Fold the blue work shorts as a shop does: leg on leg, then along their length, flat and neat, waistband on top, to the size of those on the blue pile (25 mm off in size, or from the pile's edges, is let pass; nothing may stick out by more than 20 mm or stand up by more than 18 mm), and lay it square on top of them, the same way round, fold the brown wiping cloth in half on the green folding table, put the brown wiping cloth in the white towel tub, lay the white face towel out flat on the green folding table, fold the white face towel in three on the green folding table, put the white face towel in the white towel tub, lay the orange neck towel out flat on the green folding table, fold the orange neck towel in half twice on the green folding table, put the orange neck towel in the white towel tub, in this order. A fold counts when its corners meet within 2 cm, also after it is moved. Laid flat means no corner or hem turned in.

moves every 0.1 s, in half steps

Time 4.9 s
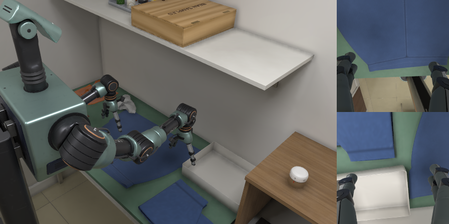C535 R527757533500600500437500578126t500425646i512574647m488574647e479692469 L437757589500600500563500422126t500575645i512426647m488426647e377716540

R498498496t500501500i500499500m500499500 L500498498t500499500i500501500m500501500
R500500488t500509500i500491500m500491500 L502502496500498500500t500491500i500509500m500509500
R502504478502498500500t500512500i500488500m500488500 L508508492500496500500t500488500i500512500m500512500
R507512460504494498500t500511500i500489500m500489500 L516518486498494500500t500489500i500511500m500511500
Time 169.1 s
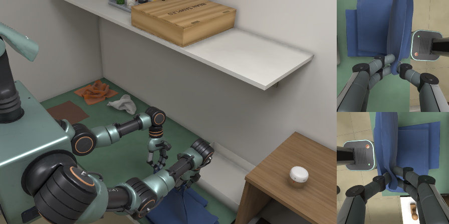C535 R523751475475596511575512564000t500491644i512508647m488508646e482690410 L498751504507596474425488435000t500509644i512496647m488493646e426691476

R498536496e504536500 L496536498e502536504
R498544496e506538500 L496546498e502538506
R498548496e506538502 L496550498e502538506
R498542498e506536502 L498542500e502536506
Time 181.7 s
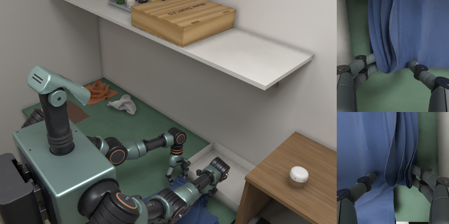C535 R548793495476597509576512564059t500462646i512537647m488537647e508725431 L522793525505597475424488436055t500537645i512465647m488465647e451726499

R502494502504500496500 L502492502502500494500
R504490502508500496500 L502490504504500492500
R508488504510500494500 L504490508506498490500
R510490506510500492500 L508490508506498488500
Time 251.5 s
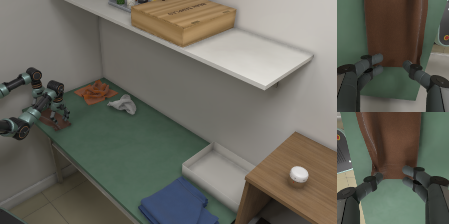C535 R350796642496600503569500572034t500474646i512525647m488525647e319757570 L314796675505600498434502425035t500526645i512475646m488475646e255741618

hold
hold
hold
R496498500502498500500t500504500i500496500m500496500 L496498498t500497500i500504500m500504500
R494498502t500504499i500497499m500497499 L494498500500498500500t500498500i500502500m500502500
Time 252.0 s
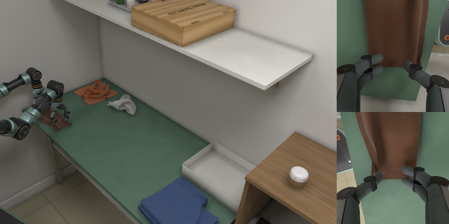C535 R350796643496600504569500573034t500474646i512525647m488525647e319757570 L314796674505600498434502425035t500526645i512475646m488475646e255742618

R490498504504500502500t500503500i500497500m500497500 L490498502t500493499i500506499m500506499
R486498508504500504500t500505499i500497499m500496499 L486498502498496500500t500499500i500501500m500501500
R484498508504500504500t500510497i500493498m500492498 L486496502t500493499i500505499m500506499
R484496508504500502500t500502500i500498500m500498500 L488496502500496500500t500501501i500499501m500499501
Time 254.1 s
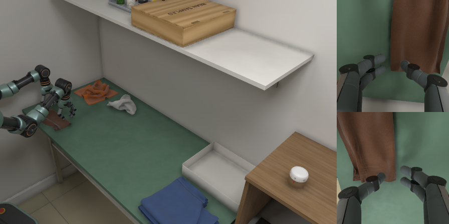C535 R358795651493599509571498570026t500478645i512521647m488521647e328757577 L324795682505600498434502425026t500522646i512479647m488479647e266744627

hold
hold
hold
hold
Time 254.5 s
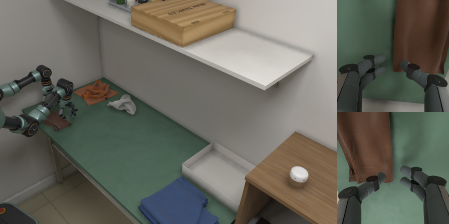C535 R359796652492599509571499570026t500478645i512521647m488521647e328757577 L325796683505600497434501425026t500522646i512479647m488479647e266743627

hold
R500502500 L498502500
R500506500 L498506500
R500510500 L498510498
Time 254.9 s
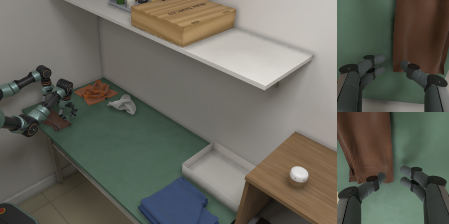C535 R359797652492599509571499570026t500478645i512521647m488521647e328757577 L325797683505600497434501425026t500522646i512479647m488479647e266743628

R498514498 L498514496
R498518498500500502500 L498518498498500500500
R500522500 L498520498
R500520502 L498518500
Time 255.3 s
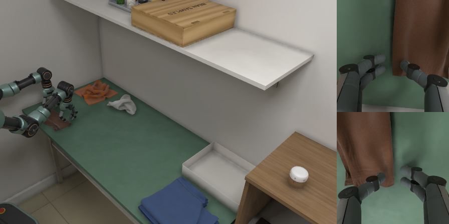C535 R359800652491599509571500570026t500478645i512521647m488521647e329758577 L325800683505600496434500425026t500522646i512479647m488479647e266743628

R500516500 L498516500
R498512498500500500500 L496512498
R498508498 L498506498
L498502498
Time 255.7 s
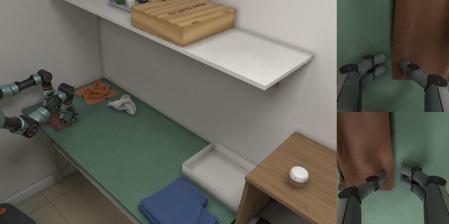C535 R359804652491599509571500570026t500478645i512521647m488521646e329758576 L325804683505600496434500425026t500522645i512479647m488479647e266743629

hold
L498502498
R500500498498500502500
hold
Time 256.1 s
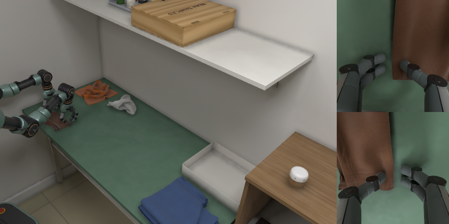C535 R359804652491599508571500570026t500478645i512521647m488521646e329758577 L325804683505600496434500425026t500522645i512479647m488479647e266743629

Lt500501500
Rt500504500i500495500m500496500 Lt500496500i500504500m500504500
R496500494t500505500 L494502494i500505500m500505500
R492500490i500495500m500495500 L492500492i500505500
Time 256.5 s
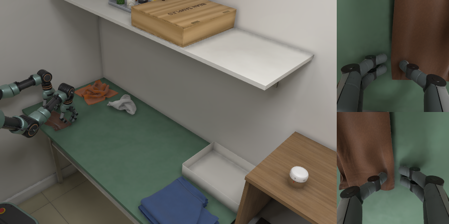C535 R359804652491599508571501570021t500481645i512518647m488520647e329758576 L325804683505600496434500425022t500520645i512481647m488481647e266743628

R488502490500500500500t500505500i500494500m500495500 L492502492t500495500i500505500m500505500
R488502490t500505500i500495500m500495500 L492502492t500496500i500505500m500505500
R488502488i500494500m500495500 L490500490t500496500i500505500m500505500
R488502488t500505500i500494500m500494500 L490500490t500496500i500505500m500505500
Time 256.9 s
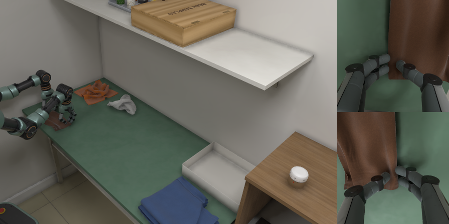C535 R357804650491599509571500570010t500487645i512512647m488517647e327760575 L323804681505600497434501425010t500514645i512488647m488486647e265746626

R488502490t500505500i500494500m500494500 L492500490t500496501i500505500m500505500
R486502488i500494499m500494499 L492500490t500496501i500505500m500506500
R486502488t500505500i500494499m500493499 L492502488t500496501i500506500m500506500
R488502490t500505500i500494499m500493499 L492502490t500495500i500506500m500506500
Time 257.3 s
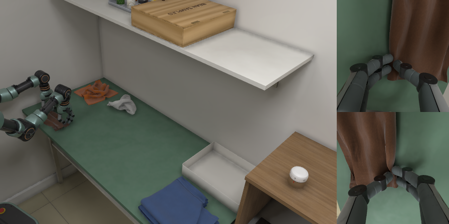C535 R355804648491599508571500570000t500492646i512506647m488513647e325761574 L322804680505600497434501425000t500508646i512493647m488490648e264749624

Rt500505500i500495500 L494502492t500495500i500506499m500507499
Rt500505500i500495500m500495500 Lt500494500i500507499m500508499
Rt500506500m500495500 Lt500494500m500508499
R496502498t500502499i500498499m500494500 Lt500495497i500506497m500506497
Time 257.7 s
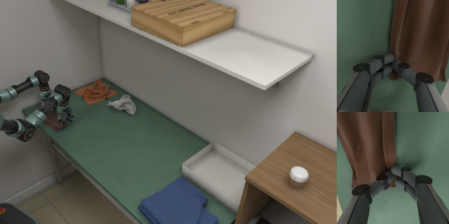C535 R355804648491599508571500570000t500494647i512506648m488510648e324762573 L322803680505600497434501425000t500506647i512494648m488493649e264749624

Rm500493499 Lt500487494i500512495m500512495
Rm500492498 Lt500481490i500517492m500517492
Rm500491499 Lt500480490i500518492m500517492
Rt500503499i500497499m500496499
Rt500509496i500492497m500493497
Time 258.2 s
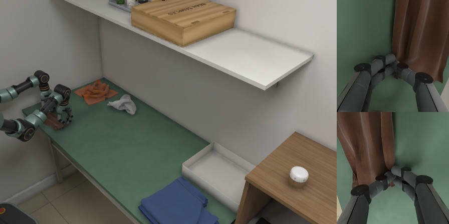C535 R355804648491599508571500570000t500493646i512505648m488507648e324762573 L322804680505600497434501425000t500502645i512498647m488497647e264749624

R496504496t500515493i500488495m500488494
Rt500519490i500484492m500485492 Lt500485492i500514493
hold
Rt500517491m500486493
Ri500486493
R498498498 L496502496
R498494498502500500500 L496498496
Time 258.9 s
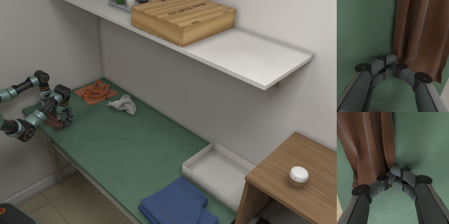C535 R355804648491599508571501570000t500495646i512504647m488506647e324762573 L322803680505600497434501425000t500501645i512498647m488498646e264750624

R498488498 L496492498498500498500
R498480498504500500500 L498484498
R498474498506500500500t500514493i500488494m500488495 L498476498500500496500
R500472498506500500500t500509496i500492497m500492497 L498470496500500494500
